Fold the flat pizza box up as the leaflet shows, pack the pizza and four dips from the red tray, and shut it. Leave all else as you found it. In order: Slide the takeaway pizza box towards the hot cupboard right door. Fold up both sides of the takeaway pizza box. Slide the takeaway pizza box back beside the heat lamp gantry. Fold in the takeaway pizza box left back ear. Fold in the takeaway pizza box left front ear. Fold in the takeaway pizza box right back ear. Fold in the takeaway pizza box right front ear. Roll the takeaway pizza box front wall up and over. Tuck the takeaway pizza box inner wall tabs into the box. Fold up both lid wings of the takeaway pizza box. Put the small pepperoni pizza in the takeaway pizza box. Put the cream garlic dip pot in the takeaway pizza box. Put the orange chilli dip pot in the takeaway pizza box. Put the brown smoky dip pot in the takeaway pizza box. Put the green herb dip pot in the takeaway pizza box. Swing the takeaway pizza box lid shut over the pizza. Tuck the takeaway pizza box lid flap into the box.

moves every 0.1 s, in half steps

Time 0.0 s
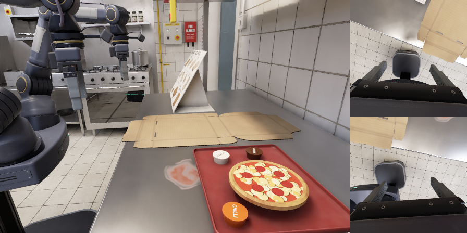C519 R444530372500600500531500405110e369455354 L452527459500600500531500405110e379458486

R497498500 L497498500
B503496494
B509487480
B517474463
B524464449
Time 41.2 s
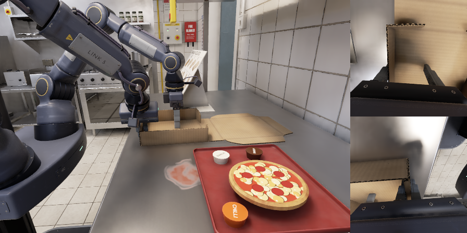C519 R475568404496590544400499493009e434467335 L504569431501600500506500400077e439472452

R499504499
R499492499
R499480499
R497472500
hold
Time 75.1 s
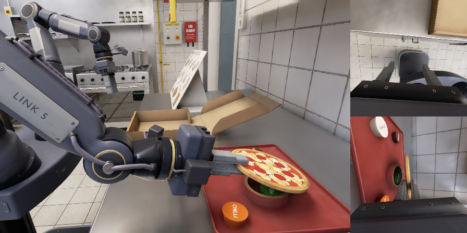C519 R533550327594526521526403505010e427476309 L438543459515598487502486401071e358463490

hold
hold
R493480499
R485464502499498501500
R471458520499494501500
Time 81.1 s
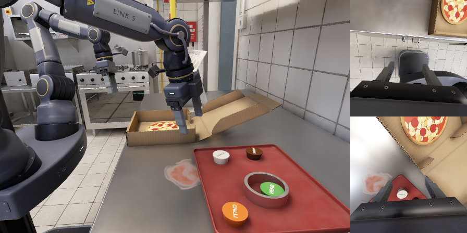C519 R517550375519598510551481584080e435467339 L438543459515598487502486401071e358463490

R578526416469490510500
R567522428474490509497
R553516443479492508500
R531508466488496505497
R511502488
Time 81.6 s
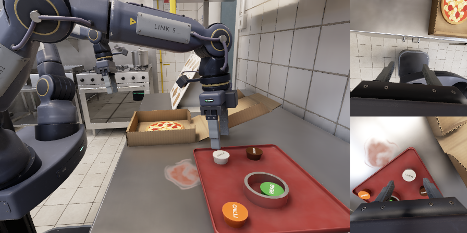C519 R531554361511599494546500589074e450480344 L438543459515598487502486401071e358463490

R499498499500500497497
hold
R497498500499500499497
hold
R499498501500500500497
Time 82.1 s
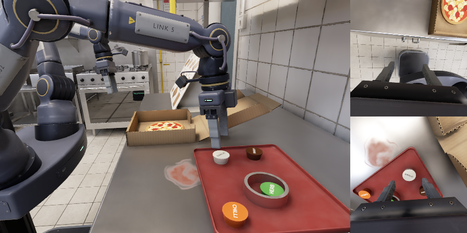C519 R531554361512599493546501589065e450480344 L438543459515598487502486401071e358463490

hold
R499500499500500500497
hold
R499510499500500500494
R500530500
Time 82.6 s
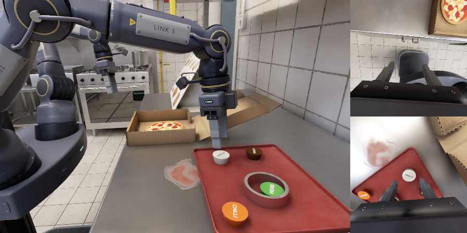C519 R531556361512599493546500589056e450480344 L438543459515598487502486401071e358463490

R501546501
R500550503
R499536501
R497518500
hold
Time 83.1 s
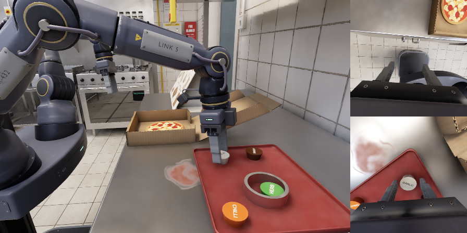C519 R531566361512599493546501589056e452484344 L438543459515598487502486401071e358463490

R499498499
R499498499501500499484
hold
hold
hold
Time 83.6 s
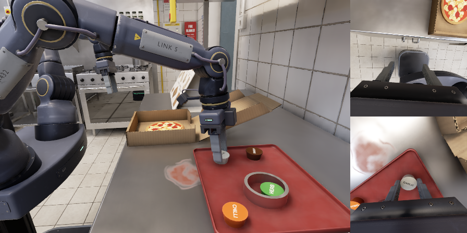C519 R531565361513599494546500589041e452483344 L438543459515598487502486401071e358463490

hold
hold
R497488500
R496470502
R485456516
R464452540
